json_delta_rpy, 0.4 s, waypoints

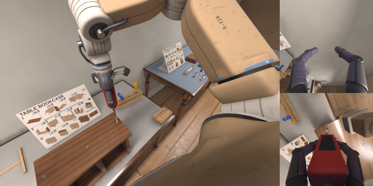R 392 -162 480, 1 -1 -100, -90 43 -1, 34, tips 0 -24 145, 0 27 146. L 512 133 722, 97 -24 -1, 1 1 100, 47, tips 0 32 146, 0 -31 146. Base. Head -40 44. Camera 79 -52 821, 55 -46 -70, -64 -77 0

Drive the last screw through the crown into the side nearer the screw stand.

{"right": {"position": {"x": -1.0, "y": -1.4, "z": -1.2}, "rotation": {"roll": 0.2, "pitch": 0.2, "yaw": -0.3}, "grip": 0.16, "thumb": {"thumb_x": 0.0, "thumb_y": 39.4, "thumb_z": -22.4}, "index": {"index_x": 0.0, "index_y": -55.5, "index_z": -37.2}}, "left": {"position": {"x": -0.1, "y": -0.2, "z": 0.1}, "thumb": {"thumb_x": 0.0, "thumb_y": 0.3, "thumb_z": 0.0}, "index": {"index_x": 0.0, "index_y": -0.2, "index_z": 0.0}}, "head": {"pan": 0.1, "tilt": 0.0}}
